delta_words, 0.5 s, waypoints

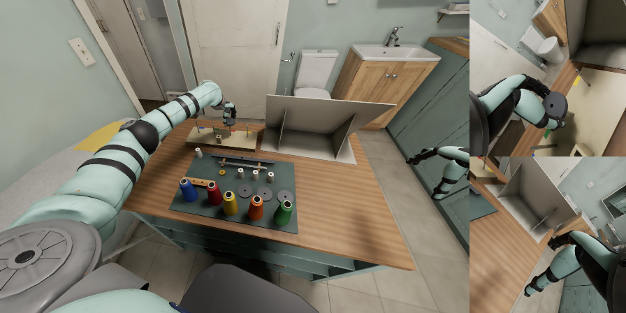R 424 325 207, 0 100 0, 21 0 98, 81, tips 13 -10 103, 18 89 104, 3 90 105. L -45 438 622, 0 100 0, -52 0 -86, 51, tips 12 -5 105, 17 -69 106, 3 -70 106. Base. Camera 558, -4 74 67, 100 5 0

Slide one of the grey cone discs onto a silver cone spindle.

R right 0t500500500 L down 34 close 15t500494500i500505500m501504499 B500500500
